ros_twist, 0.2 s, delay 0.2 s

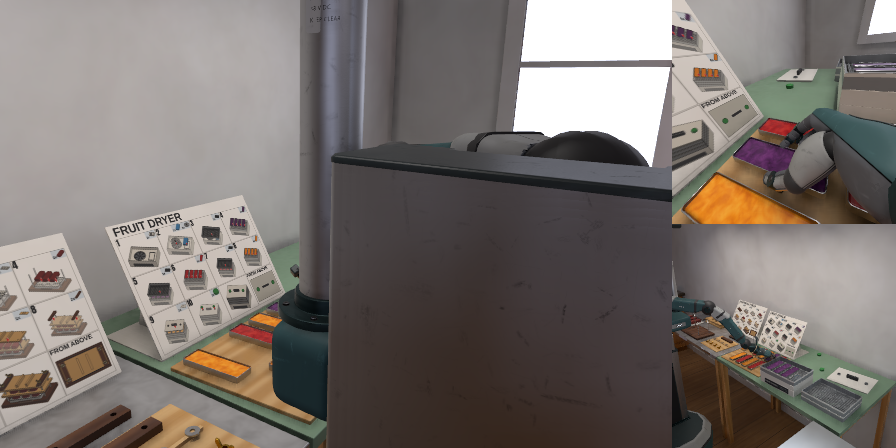R 475 641 26, -13 70 -70, 98 19 0, 25, tips 15 19 124, 15 74 125, 6 44 67. Base. Camera -397 -61 548, 80 54 -26, 56 -83 2

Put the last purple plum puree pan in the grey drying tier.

twist: {linear: {x: -0.002, y: -0.021, z: 0.122}, angular: {x: 0.00, y: 0.00, z: 0.00}}
gripper: {position: 0.011}
thumb: {thumb_x: 0.000, thumb_y: 0.000, thumb_z: 0.000}
index: {index_x: 0.000, index_y: 0.000, index_z: 0.000}
middle: {middle_x: 0.000, middle_y: 0.000, middle_z: 0.000}
cmd_vel: {linear: {x: 0.000, y: 0.000}, angular: {z: 0.00}}
